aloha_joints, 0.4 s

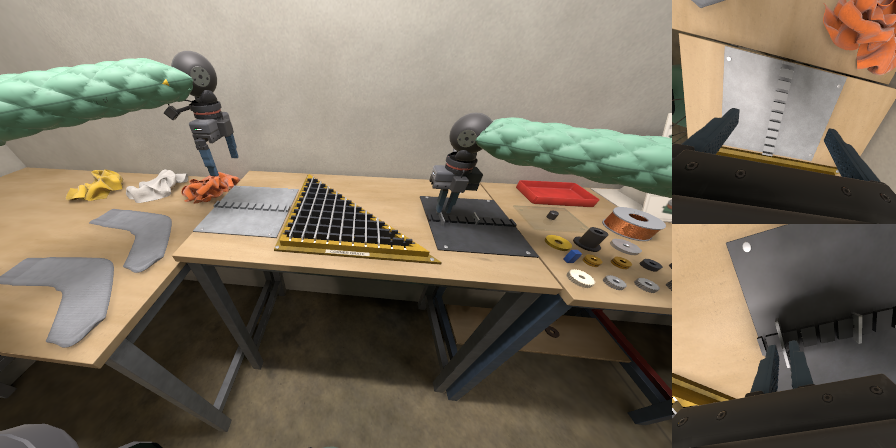R joints 100 53 -95 114 96 -90 60, 710 -242 41, 0 -1 -100, 0 -100 1, 15. L joints 116 63 -104 108 -76 95 -46, 716 392 148, 0 0 -100, 100 0 0, 110. Torso joints 488. Base. Head 6 39. Camera 146 10 414, 77 8 -63, 11 -99 0
[2.021, 1.104, -1.809, 1.880, -1.335, 1.660, -0.804, 1.00, 1.741, 0.934, -1.659, 1.982, 1.672, -1.574, 1.046, 0.14, 0.488, 0.000, 0.000, 0.000, 0.108, 0.673]

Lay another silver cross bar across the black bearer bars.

[2.021, 1.104, -1.809, 1.880, -1.335, 1.660, -0.804, 1.00, 1.721, 0.932, -1.665, 1.983, 1.653, -1.559, 1.049, 0.14, 0.488, 0.000, 0.000, 0.001, 0.107, 0.673]
